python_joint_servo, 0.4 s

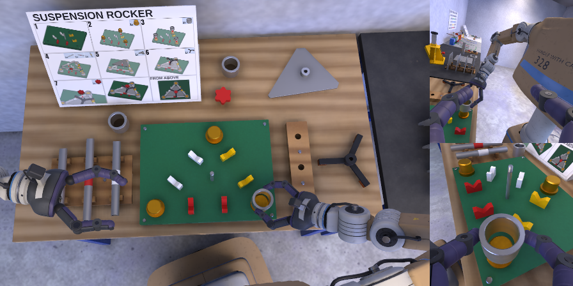R joints -6 75 -57 130 10 -12 129, 277 -226 102, 56 60 -57, 73 -68 0, 47, tips 0 -32 146, 0 32 146. L joints 96 38 -123 84 38 72 -150, 346 83 394, -49 -87 -7, -83 45 33, 72, tips 0 45 146, 0 -44 147. Torso joints 633. Base. Camera 175 -52 1159, 26 -10 -96, -36 -93 0
right.servo_j([-0.103, 1.313, -0.993, 2.262, 0.168, -0.217, 2.244])
right.gripper.move(0.047)
right.move_thumb(0.000, -0.032, 0.146)
right.move_index(0.000, 0.032, 0.146)
left.servo_j([1.670, 0.659, -2.150, 1.474, 0.665, 1.259, -2.625])
left.gripper.move(0.072)
left.move_thumb(0.000, 0.045, 0.146)
left.move_index(0.000, -0.044, 0.147)
torso.move(0.633)
base.move(0.000, 0.000, 0.000)

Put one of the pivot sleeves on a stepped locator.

right.servo_j([-0.097, 1.277, -0.997, 2.214, 0.148, -0.204, 2.241])
right.gripper.move(0.033)
right.move_thumb(0.000, -0.012, 0.140)
right.move_index(0.000, 0.003, 0.138)
left.gripper.move(0.073)
left.move_thumb(0.000, 0.046, 0.145)
